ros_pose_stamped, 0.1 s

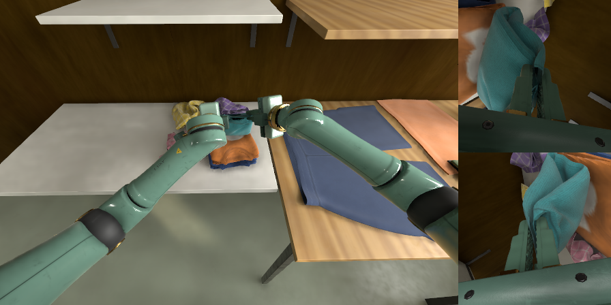R 673 -69 913, 74 48 -48, -47 -14 -87, 7. L 658 45 912, 88 -1 -47, 47 12 87, 7. Base. Head 0 48. Camera 190 0 1269, 67 0 -74, 0 -100 0
right_pose: {position: {x: 0.6727, y: -0.0690, z: 0.9133}, orientation: {x: -0.726, y: 0.462, z: -0.212, w: 0.464}}
right_gripper: {position: 0.0066}
left_pose: {position: {x: 0.6580, y: 0.0449, z: 0.9118}, orientation: {x: 0.572, y: 0.640, z: 0.335, w: 0.388}}
left_gripper: {position: 0.0074}
base: {forward: 0.0000, left: 0.0000, turn_left: 0.000}
head: {pan: 0.002, tilt: 0.836}

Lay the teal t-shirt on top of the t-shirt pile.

right_pose: {position: {x: 0.6634, y: -0.0700, z: 0.9028}, orientation: {x: -0.727, y: 0.466, z: -0.206, w: 0.460}}
right_gripper: {position: 0.0076}
left_pose: {position: {x: 0.6487, y: 0.0428, z: 0.9013}, orientation: {x: 0.575, y: 0.645, z: 0.329, w: 0.382}}
left_gripper: {position: 0.0071}
base: {forward: 0.0000, left: -0.0001, turn_left: 0.000}
